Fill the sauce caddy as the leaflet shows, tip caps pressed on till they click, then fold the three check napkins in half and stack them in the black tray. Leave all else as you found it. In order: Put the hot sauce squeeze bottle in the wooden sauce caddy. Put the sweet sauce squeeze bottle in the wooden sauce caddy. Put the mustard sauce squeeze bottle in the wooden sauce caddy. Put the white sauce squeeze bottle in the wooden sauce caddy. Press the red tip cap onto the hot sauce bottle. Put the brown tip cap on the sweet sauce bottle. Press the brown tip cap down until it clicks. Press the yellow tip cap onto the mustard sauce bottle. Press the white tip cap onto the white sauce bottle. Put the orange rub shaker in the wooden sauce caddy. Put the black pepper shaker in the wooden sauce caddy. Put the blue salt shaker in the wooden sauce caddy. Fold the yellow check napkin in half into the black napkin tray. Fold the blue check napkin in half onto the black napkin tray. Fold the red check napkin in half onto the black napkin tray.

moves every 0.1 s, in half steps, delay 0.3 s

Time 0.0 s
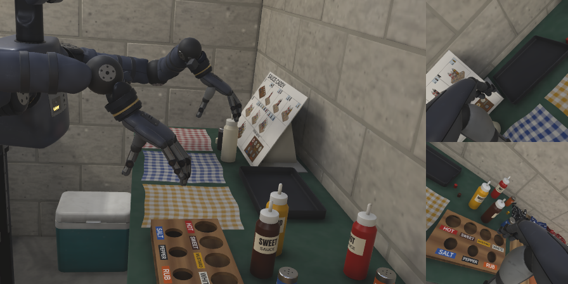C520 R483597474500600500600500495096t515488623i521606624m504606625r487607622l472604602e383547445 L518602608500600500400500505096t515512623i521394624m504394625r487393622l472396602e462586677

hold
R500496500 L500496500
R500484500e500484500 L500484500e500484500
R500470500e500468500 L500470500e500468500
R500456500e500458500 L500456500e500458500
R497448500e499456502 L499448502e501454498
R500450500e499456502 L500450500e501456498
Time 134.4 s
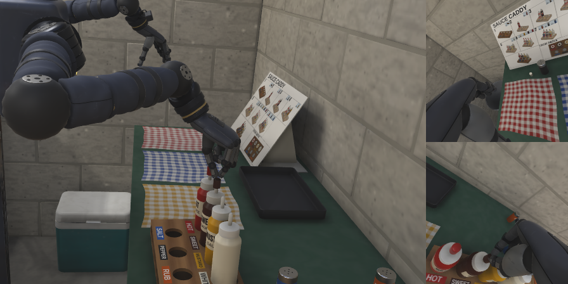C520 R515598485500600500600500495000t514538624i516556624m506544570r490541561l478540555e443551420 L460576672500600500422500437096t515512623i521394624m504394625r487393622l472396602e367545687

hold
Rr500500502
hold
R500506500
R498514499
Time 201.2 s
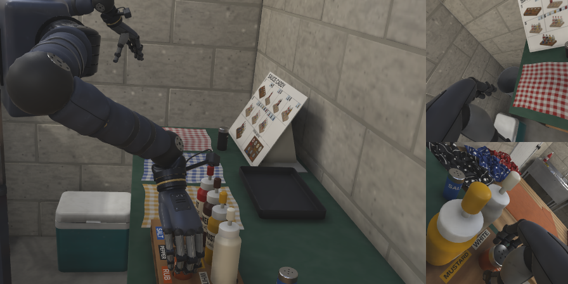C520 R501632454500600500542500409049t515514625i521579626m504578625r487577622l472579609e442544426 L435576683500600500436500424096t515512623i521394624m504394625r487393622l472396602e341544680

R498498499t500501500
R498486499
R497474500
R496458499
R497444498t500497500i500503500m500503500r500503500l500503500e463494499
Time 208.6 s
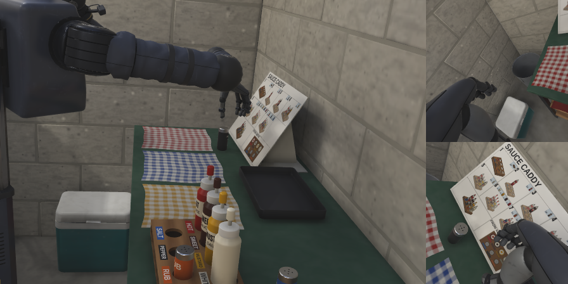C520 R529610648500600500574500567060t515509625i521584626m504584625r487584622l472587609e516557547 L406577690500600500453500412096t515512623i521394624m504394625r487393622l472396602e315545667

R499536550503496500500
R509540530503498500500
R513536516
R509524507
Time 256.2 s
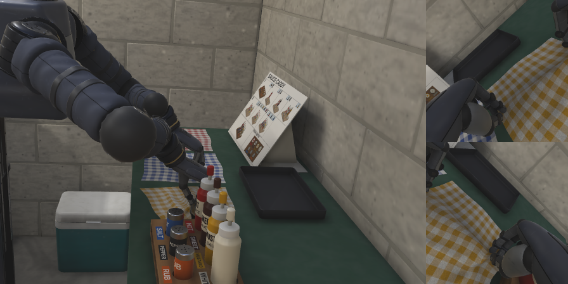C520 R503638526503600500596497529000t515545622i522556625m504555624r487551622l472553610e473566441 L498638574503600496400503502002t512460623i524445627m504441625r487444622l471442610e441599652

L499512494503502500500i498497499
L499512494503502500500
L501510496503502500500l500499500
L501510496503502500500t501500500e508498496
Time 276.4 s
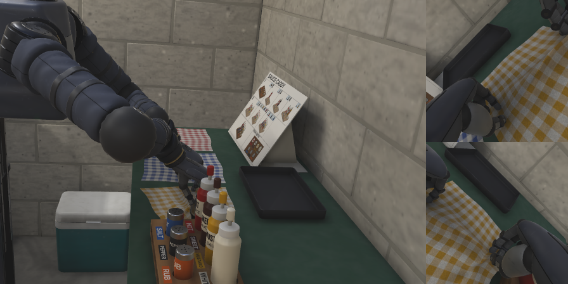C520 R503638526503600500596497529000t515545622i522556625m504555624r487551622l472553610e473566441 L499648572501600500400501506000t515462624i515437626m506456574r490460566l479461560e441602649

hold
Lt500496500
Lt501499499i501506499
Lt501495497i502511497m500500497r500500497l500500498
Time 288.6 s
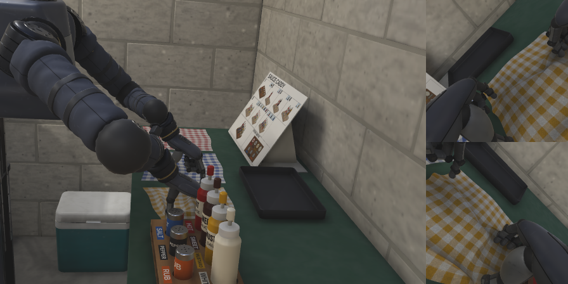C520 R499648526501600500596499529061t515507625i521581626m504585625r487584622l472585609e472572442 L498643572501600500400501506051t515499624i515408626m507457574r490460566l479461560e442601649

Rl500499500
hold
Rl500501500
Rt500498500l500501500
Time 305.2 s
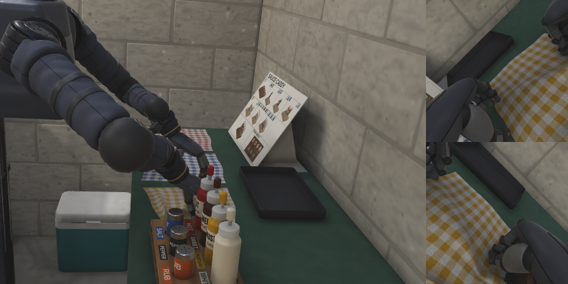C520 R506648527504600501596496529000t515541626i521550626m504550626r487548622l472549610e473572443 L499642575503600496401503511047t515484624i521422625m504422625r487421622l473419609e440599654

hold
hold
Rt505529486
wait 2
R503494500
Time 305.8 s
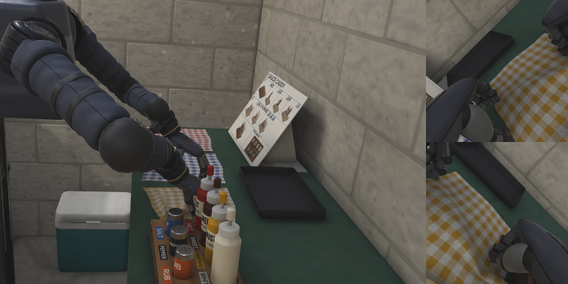C520 R506648527503600501596496529000t514545625i521551626m504549625r487547622l472549610e473572443 L499642575503600496401503511047t515484624i521422625m504422625r487421622l473419609e440599654

R503482500
R502468504
R499462507
R498474506499500502500
hold
R502498501500500500500t502503498i500497498m500500499r500504500l500503500
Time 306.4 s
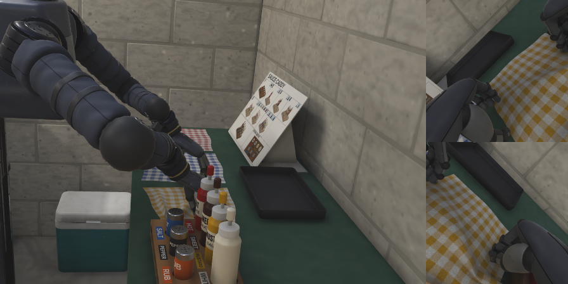C520 R507645527504600501596496529000t514545624i521551626m504549625r487547622l472549610e473570443 L499642575503600496401503511047t515484624i521422625m504422625r487421622l473419609e440599654

hold
Rt502507497i500495498m500499499r500503500
Rt502512495i499492497m500497499
Rt501508497i500495498m500498499
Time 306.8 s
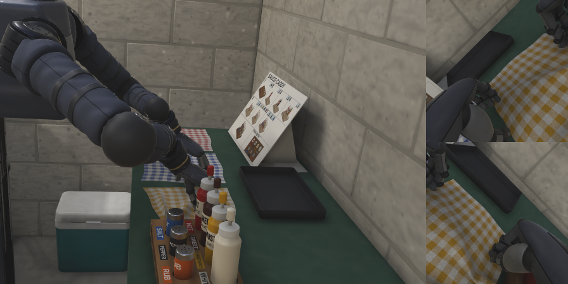C520 R507641527503600500596497529000t514545624i521552626m504550625r487548622l472550610e473569443 L499642575503600496401503511047t515484624i521422625m504422625r487421622l473419609e440599654

Rt501500500i500504502m500502501r500499499
Rt500481503i502520504m499512503r502491491l502499499
Rt498463503i504540502m500533505r503483472l509487485
Rt501457501i502544497m502549500r502488455l510482465
Rt501463497i500529496r501498460l506491457
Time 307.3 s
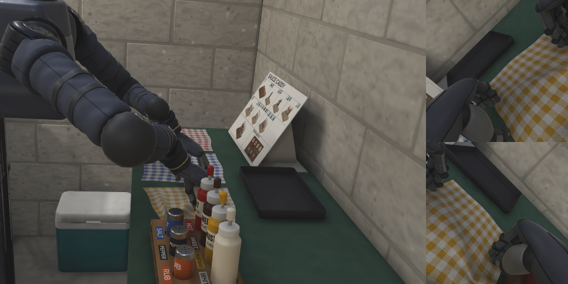C520 R507641528503600500596497529000t515544624i522553626m504551625r487551621l472552610e473569443 L499642575503600496401503511047t515484624i521422625m504422625r487421622l473419609e440599654

Rt501476496i499514497r500505479l499500470
Rt500488497i500509498m501509498r500503494
Rl500501496
R497500500t500507501i500498500m500498499r499502497l499501497 Lt500505500i500496500m500496500r500496500l500496500
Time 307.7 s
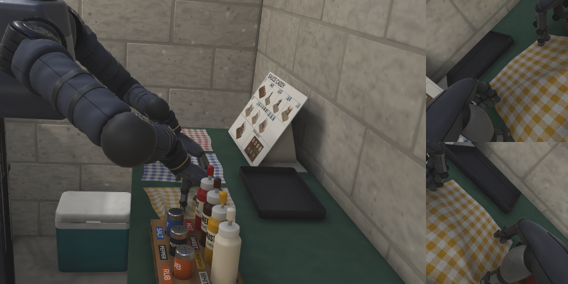C520 R507641527503600500596497529082t515500626i524597627m505597628r491535575l481535576e473569443 L499642575503600496401503511047t515484624i521422625m504422625r487421622l473419609e440599654

R491498498t500513501i500487501m500489499e501494498 L492498497t500508500i500493500m500493500r500493500
R485498496t500513501i500485501m500489500l500501498 L484498495
R481496492500502500500t500511500i500488500m500488500 L473498492l500498500
R476496491t500512500i500489500m500488500 L468498492500498500500
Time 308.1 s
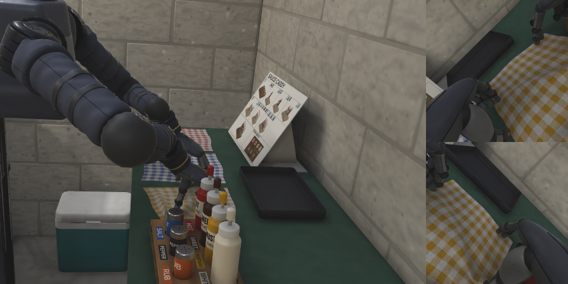C520 R507641528503600500596497529096t515490624i524604625m506605626r490539568l479538561e473569443 L499642575503600496401503511049t515485624i521421625m504421625r487420622l473418609e440599654

R473496492500502500500t500511500i500490500m500488500 L466498491l500498500
R473496492t500505500i500496500m500495500 L467498490499498502500l500498500
R473496492500502503500t500503500i500497500m500495500 L467498490
R473496492t500502500i500498500m500498500r500500499 L467498490499498502500
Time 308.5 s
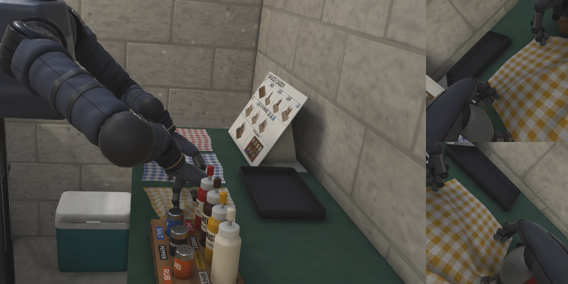C520 R503641526503600501596497528066t515507625i524586626m506589625r490540566l479539560e472569441 L494642573503600496401503510062t515492624i521415625m504415625r487414622l473414609e438600654

R475496490500502500500t501512499i499493499m500494499r500500497l500500498 L467496490
R473496492500504500500t500503500i500498500m500498500r501500500l500499500 L469496491500498500500
R473498492t500498500i500501500r500500501l500500501 L466498491
R473500492e495498493 L468498492500498500500e495506496
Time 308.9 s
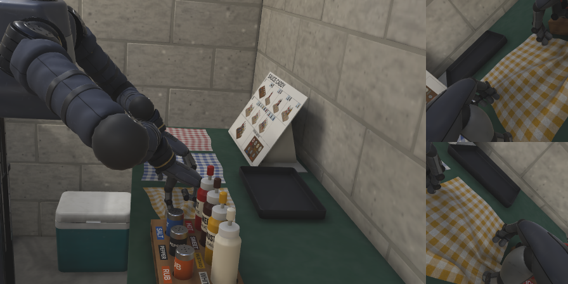C520 R497640524502600501596498527052t515513625i524580626m506581625r490540566l479539560e470569439 L487641571502600495400503509062t515492624i521415625m504415625r487414622l472412609e436603653

R475502490i500502500m500501500 L468498492499498502500
R476504491 L472498491499498502500
R481504495 L476498491
R487504497 L484498495500498500500
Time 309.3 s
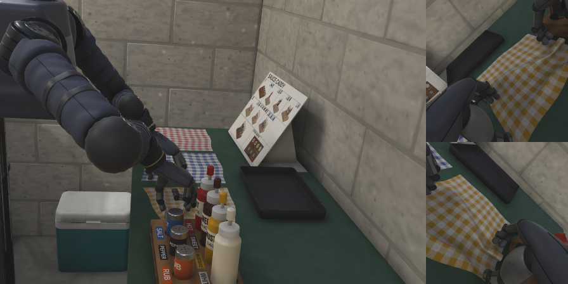C520 R491639523502600501597498525048t515515624i524578625m506579625r490540566l479539560e468570437 L480641569502600495400503508062t515492624i521415625m504415625r487414622l472412609e434605652

R494502498
hold
L500500500
hold
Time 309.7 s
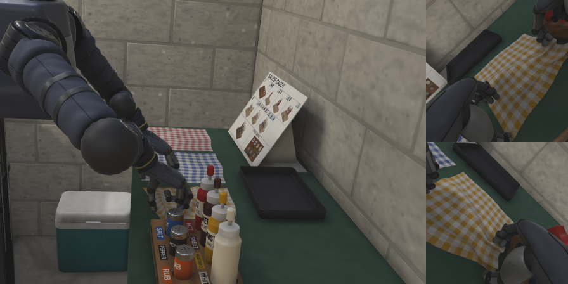C520 R487640521502600501597498525050t515514624i524579625m506579625r490540566l478539560e467570436 L475640568502600494400502506062t515492624i521415625m504415625r487414622l472412609e433606651

Rt500505500i500496500m500496500
R498506499500498500500i500498500m500498500l500500499
R498514496500494500500t501514498i500494499m500494499r500501498l500500498
R498522496500492500500t500503500i500498500m500499500r500501500l501500500
R499524494500492500500t500511498i500493499m500493499r500500498l501500499
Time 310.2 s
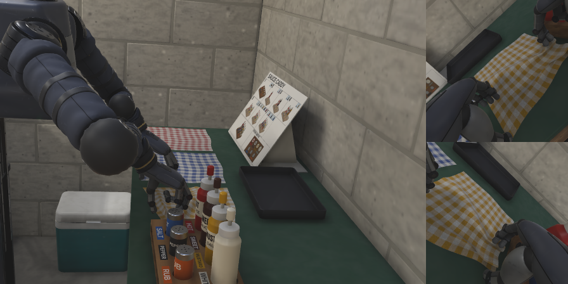C520 R487640521502600501597498525046t515516625i524577625m506577625r490540566l478539560e466570436 L475640568502600494400502506062t515492624i521415625m504415625r487414622l472412609e432606650

R497524495500494500500t499495501i500500501m500500501r500500501l500500501
R497520498501496498500i500501500
R497516500r500500501l500500501
R500514500i500501500m500501500
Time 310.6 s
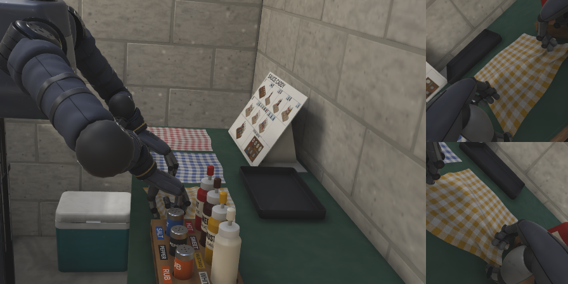C520 R487645520502600501595498530030t515527623i524572625m506572625r490540565l479539559e465571435 L475640568502600494400502506062t515492624i521415625m504415625r487414622l472412609e432606650

R500510500
R500506500
hold
hold
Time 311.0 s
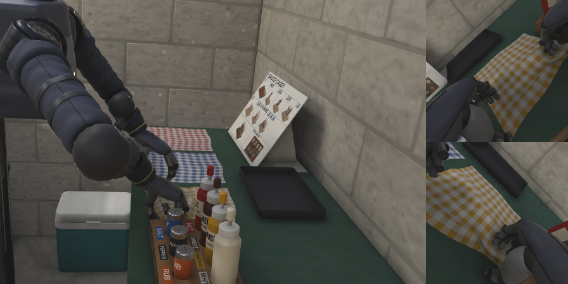C520 R486648520503600501595497532040t514519625i524574625m506574625r490540566l478539560e464573435 L475640568502600494400502506062t515492624i521415625m504415625r487414622l472412609e432606650

Rt501503500i500499500m500499500
Rt501508499i500496500m500496499r500500499l500500499
Rt502514497i499494499m500494498r500500497l501500497
Rt502520495i499491498m500491497
Rt502519495i499492498m500492498r500500497l501501497
Rt499491502i501502501m500503502r500500502l500500502
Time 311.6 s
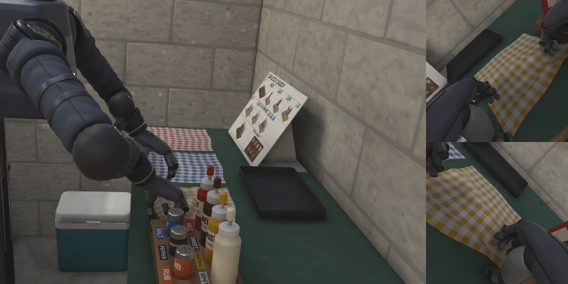C520 R486648520502600501595497532037t514520624i524573625m506573625r490540566l478539559e464573435 L475640568502600494400502506062t515492624i521415625m504415625r487414622l472412609e432606650

R500500500t499485504i501505502r500500502l500500502
Rt499489503m500504502r500500503l500499503
Rt500494502i501501501
Rt500498501i500497500m500497500l500500501
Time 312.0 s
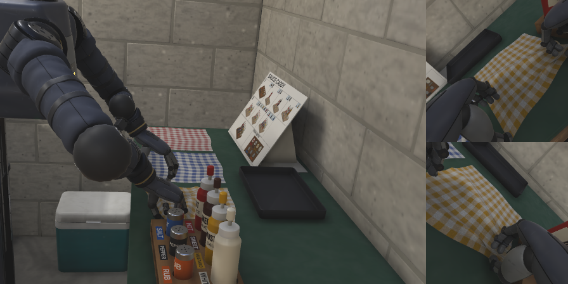C520 R486649520503600501595497532013t516537621i523566624m506565623r490540563l479540557e464573435 L475640568502600494400502506062t515492624i521415625m504415625r487414622l472412609e432606650

Rt500502500i500497499m500498499
Rt501509498i499494498m500495498r500500497l501500498
Rt501515496i499492498m500494498l501500497
R500502500500500497500t501513497i499494499r500500497
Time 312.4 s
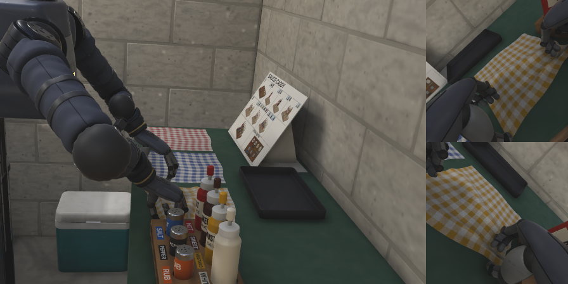C520 R486648520503600501595497532025t515528624i524569626m506568625r490540566l479539560e464573435 L475640568502600494400502506062t515492624i521415625m504415625r487414622l472412609e432606650

Rt501510497i499495499m500496499r500500497l501500497
Rt501507498i500495499m500495499r500500497
R498500499501500498500t499489504i501504502m500504502r500500504l500500503
Rt499495503i501501501m500501502r500500503l500500503
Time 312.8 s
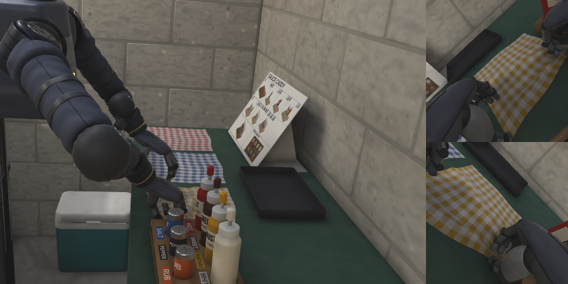C520 R486649520503600501595496532006t516541621i523561624m506562623r490540563l479539557e464573435 L475640568502600494400502506062t515492624i521415625m504415625r487414622l472412609e432607650

R500500500t500504499i500496499m500497499r500501499l500501500
Rt500506498i499496499m500495499r500500497
Rt500508498i499495499m500495499r500500497l501500497
Rt500504499r500500497l500500498
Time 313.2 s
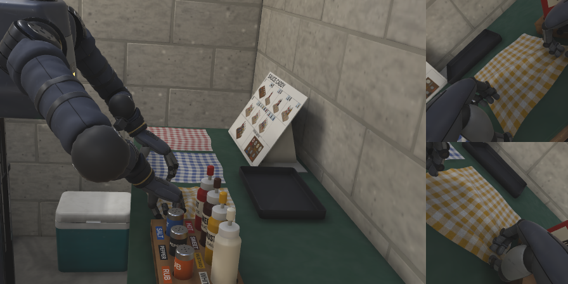C520 R486649520504600502595495532007t516539622i523560625m506562624r490540564l479539558e463573435 L475640568502600494400502506062t515492624i521415625m504415625r487414622l472412609e432606650

Rt501508497i499495498m500495498l500500498
Rt501510496i499494498m499494498r500500497l500500498
Ri499493498r500501497l500501498
Rt501510496l500501498
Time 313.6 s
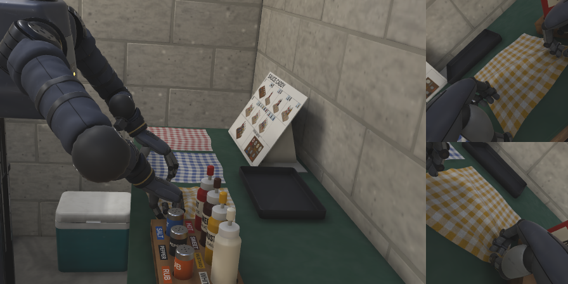C520 R486649520504600502595495532000t516544621i523557624m506557623r490540561l479539555e463573435 L475640568502600494400502506062t515492624i521415625m504415625r487414622l472412609e432606650

Rt501511496m500495498
Rr499501499l500501499
Ri499493498
Rt501512495m500494497r499501499l500501499
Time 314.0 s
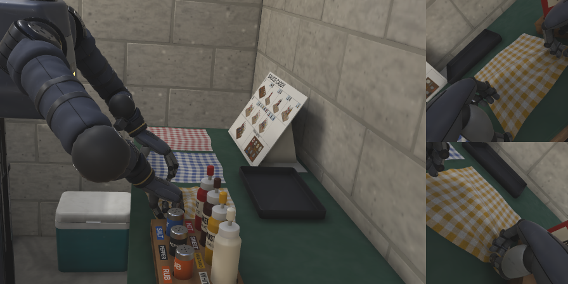C520 R486649520504600502595495532000t516544622i523556624m505556623r491541557l478541552e463573435 L475640568502600494400502506062t515492624i521415625m504415625r487414622l472412609e432606650

Ri499492497r500502499
R500498500
R500494500
R502490501
R500486503e509488502
R500480503499500502500e509486502
R500476503e504488498
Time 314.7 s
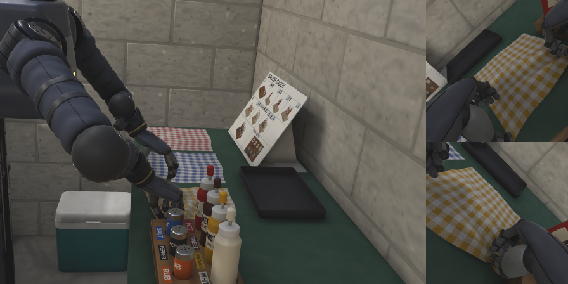C520 R486648520504600502595495532000t516544622i523556625m506556624r490543556l478542551e463573435 L475640568502600494400502506062t515492624i521415625m504415625r487414622l472412609e432606650

R500476503e502490497
R500476503
R502478501
R502478501
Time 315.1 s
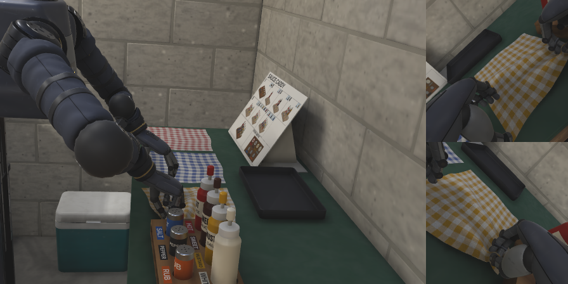C520 R486644520504600501595496532000t516544622i523556625m506556624r490543556l478542551e464571435 L475640568502600494400502506062t515492624i521415625m504415625r487414622l472412609e432606650

R502482501
R499488502
R499492502
hold
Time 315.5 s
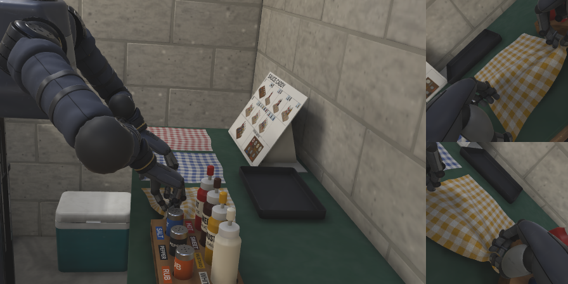C520 R487639521504600501595496532000t516544622i523556625m506556624r490543556l478542551e465569434 L475640568502600494400502506062t515492624i521415625m504415625r487414622l472412609e432606650

hold
hold
hold
L500506497503496500500t500502500i500498500m500498500r500498500l500499500
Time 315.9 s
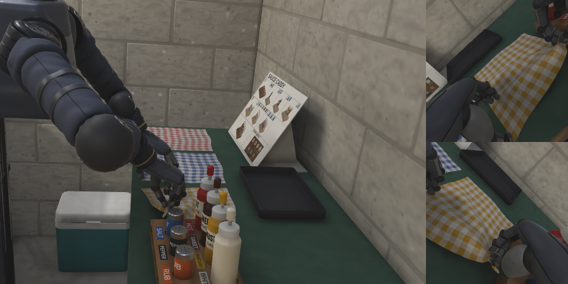C520 R487637521504600501595496532000t516544622i523556625m506556624r490543556l478542551e465568434 L475640568502600494400502506062t515492624i521415625m504415625r487414622l472412609e432606650

L498514493503490500500
L497520490506486499500l500499500
L500524490507486501500
L499524492506488499500
L498522496
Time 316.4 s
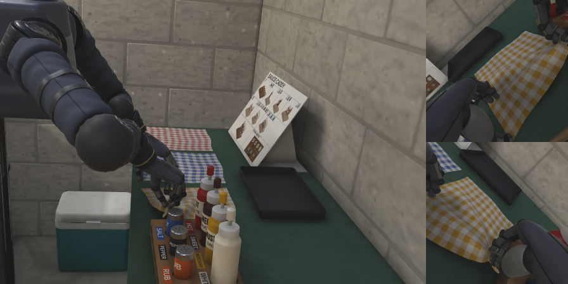C520 R487637521504600501595496532000t516544622i523556625m506556624r490543556l478542551e465568434 L474642567502600496400502501065t515494624i521413625m504413625r487412622l472411609e432608648

L498518499
L500514500500498500500
L500510500
L500506500
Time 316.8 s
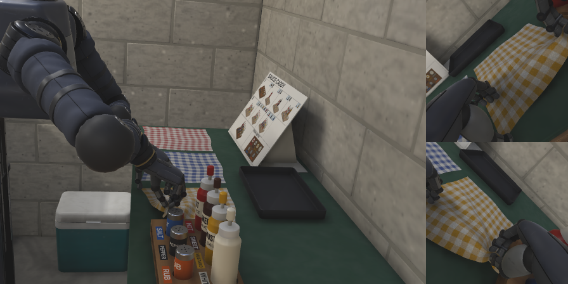C520 R487637521504600501595496532000t516544622i523556625m506556624r490543556l478542551e465568434 L474647565503600499400503495066t515494624i521413625m504413625r487412622l472410609e432611643

hold
hold
hold
Lt502500501
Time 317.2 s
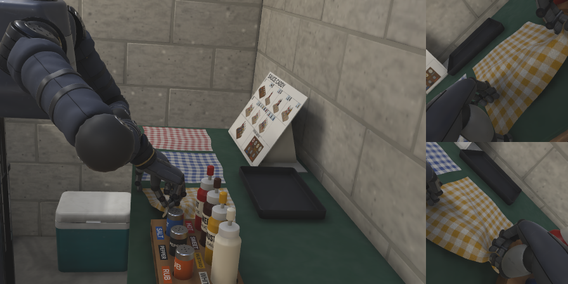C520 R487637521504600501595496532000t516544622i523556625m506556624r490543556l478542551e465568434 L474648565503600499400503494066t514494624i521413625m504413625r487412622l472410609e431612643

hold
Lt501497500i500502500m500503500r500503500l500503500
Lt501494500i500503500m500501500r500506500l500506500
Lt501486499i500507500m500503500r500506500
Lt502478499i500510500m500505500r500504500l500503500
L502504501501500498500t502481499i500507500r500503500l500502500
Lt501483498i500507499m500506499r500505500l500505500
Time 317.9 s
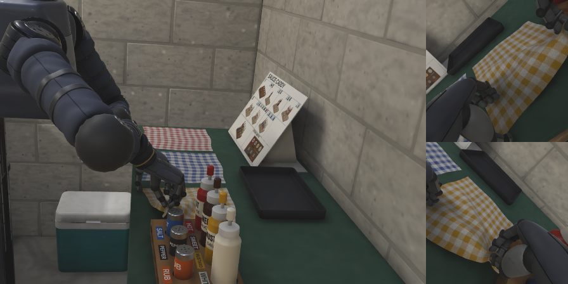C520 R486637521504600501595496532000t516544622i523556625m506556624r490543556l478542551e465568434 L474648565502600499400502494063t514493624i521416625m504415625r487416622l472416609e431612643

Lt500507500i500496500m500500501r500499500l500499500
Lt500509500i500497500m500502500r500501500l501500500
L502504501t500511501l501500500
Lt499509501r500501500l500501500
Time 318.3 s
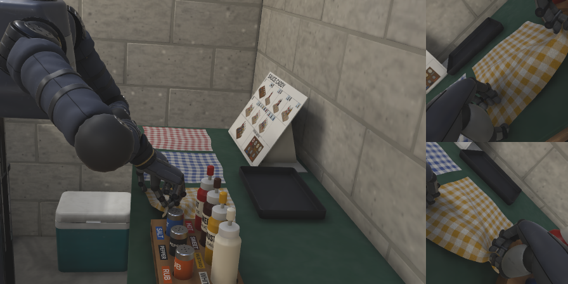C520 R486637521504600501595496532000t516544622i523556625m506556624r490543556l478542551e465568434 L474648565502600499400502494039t515477624i521425625m504421625r487421622l472420609e431612643

Lt500500501i500501500r500506500l500506500
Lt500491499i500505500m500502500
Lt501483497i500509499m500504499l500504500
Lt501481496i500510499m500505499r500502500l500502500
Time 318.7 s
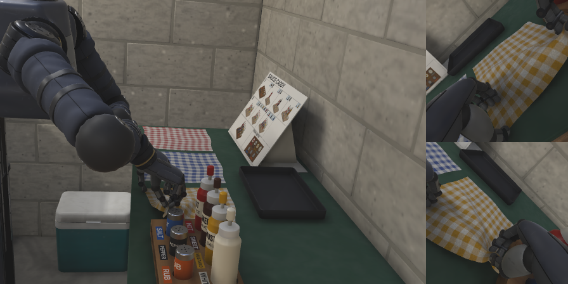C520 R487637521504600501595496532000t516544622i523556625m506556624r490543556l478542551e465568434 L475648565503600499400503494045t515482624i521422625m504422625r487421622l473419609e431612643

Lt501484496i500508498m500506499r500503500l500503500
L502502501501500498500t501490498i500507499m500506500r500505500l500505500
Lt499512504i500499501m500501501r500502500l500503500
Lt499513504i500494502m500498501r500502500l500503500
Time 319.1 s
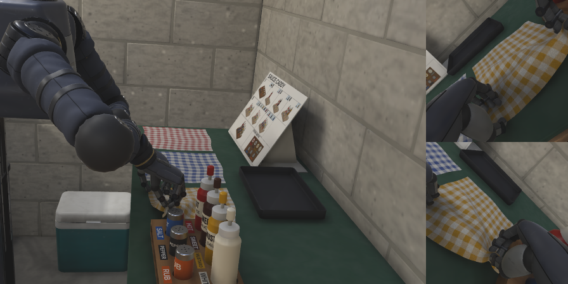C520 R487637521504600501595496532000t516544622i523556625m506556624r490543556l478542551e465568434 L475649565503600500400503494022t516465621i521430624m504426624r487427622l473425609e431612643

Lt499513503i500497501m500502501r500499500l500499500
L497502500t499510502m500503501l500499500
Lt499511502i500501500
Lt499510502
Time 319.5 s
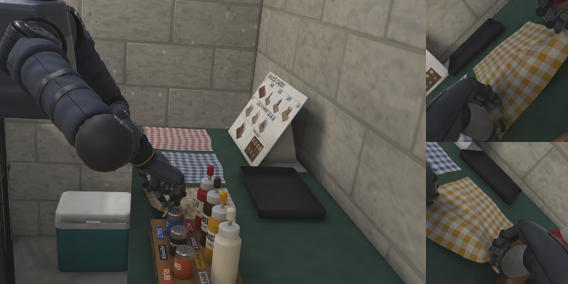C520 R486637521504600501595496532000t516544622i523556625m506556624r490543556l478542551e465568434 L475648565504600500400504494024t516468623i521430625m504428625r487431622l473429609e431612643

Lt499510502m500503500
Lt499510502r500501500
Lt499510501m500500499
Lt499511501
